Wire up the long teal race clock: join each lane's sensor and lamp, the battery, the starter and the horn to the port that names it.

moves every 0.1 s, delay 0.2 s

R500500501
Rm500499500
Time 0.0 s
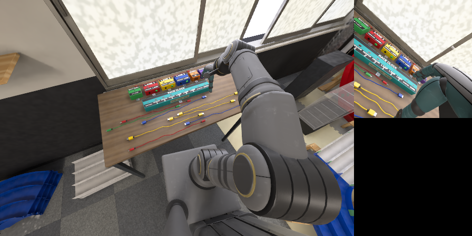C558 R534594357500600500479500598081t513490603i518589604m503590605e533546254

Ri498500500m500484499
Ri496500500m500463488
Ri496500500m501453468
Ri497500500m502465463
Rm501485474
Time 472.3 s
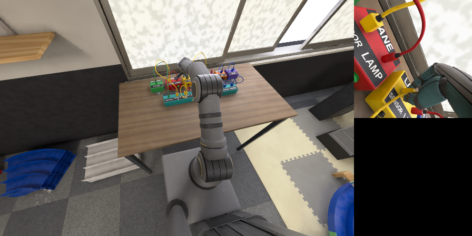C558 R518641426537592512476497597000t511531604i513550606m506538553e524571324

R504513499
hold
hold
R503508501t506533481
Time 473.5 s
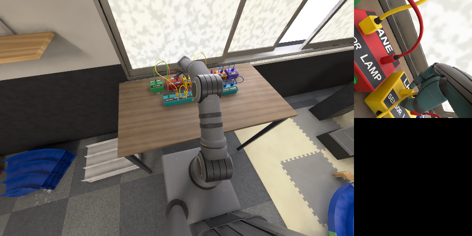C558 R517640426537592511476498597016t513520605i513559605m505537559e524571323

R492478498
R492480498m500500501
R494483498m500500498
R497489499
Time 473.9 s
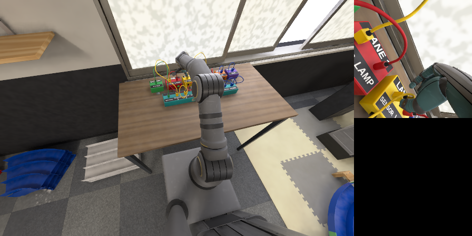C558 R515633425537592511476498597016t513520605i513559605m505537565e524569322

hold
hold
hold
R500500500
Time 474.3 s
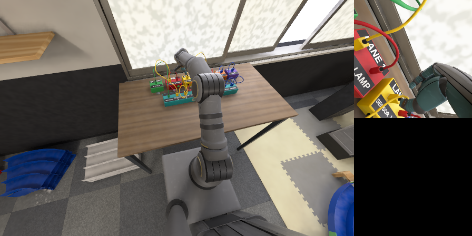C558 R514630425537592511476498597016t513520605i513559605m505537563e524568321

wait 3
R500500499
hold
hold
R500499500
hold
hold
R497489499
R493477498
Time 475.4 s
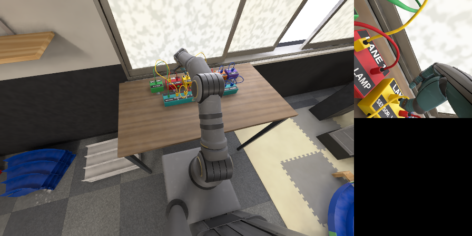C558 R513630425537592511477498597016t513520605i513559605m505537563e524568321

R487462496
R484453494t500497500i500503500
R483450491t500492500i500508500
R485450487t500489500i500511500
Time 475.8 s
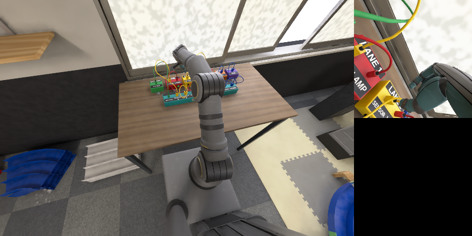C558 R511624424537592511477498597016t513520605i513559605m505537563e523567320

R488457478t500491500
R493463468
R498472455
R502478446
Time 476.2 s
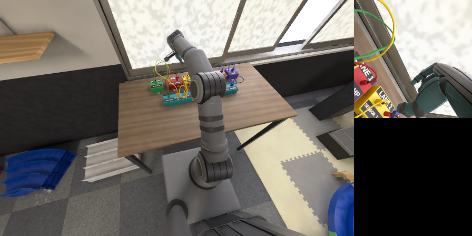C558 R506607420537592511476498597030t513510605i513569605m505537563e522563316

R506484438499500500500
R507487434
R508488432
R508489433
